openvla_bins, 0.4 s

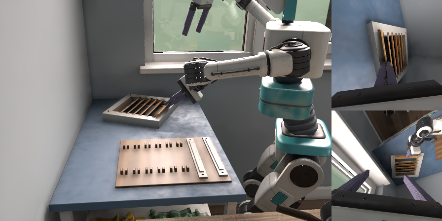R 127 -382 1431, -29 80 52, -54 31 -78, 128. L 10 -30 1429, -72 49 50, -61 -79 -10, 5. Base. Camera 572, 0 -93 -38

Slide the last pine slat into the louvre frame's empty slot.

128 128 128 128 128 128 255 124 130 133 125 124 128 0 128 128 128
